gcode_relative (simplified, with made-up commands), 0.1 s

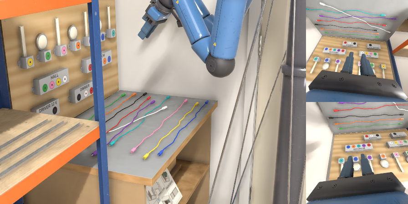R 573 -221 430, 61 9 -79, -15 99 0, 25. L 453 80 409, 62 -7 -78, 13 99 1, 24. Base. Camera -216 1583 690, 37 -87 -32, -92 -39 -2

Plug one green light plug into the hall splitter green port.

G4 P0
